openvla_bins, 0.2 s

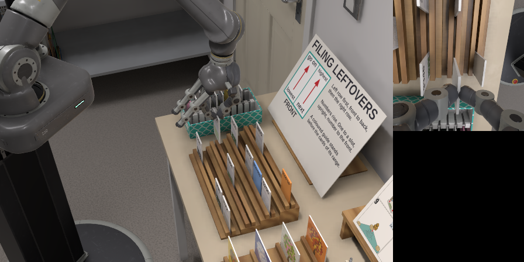R 58 -53 1533, -4 76 65, -96 14 -23, 0, tips 0 -12 176, 30 116 164, 0 10 178, -30 113 167. Base. Camera 1946, -5 -74 -67

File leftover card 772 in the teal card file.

133 96 120 127 127 129 0 128 128 128 128 124 130 128 128 128 128 126 130 128 128 128
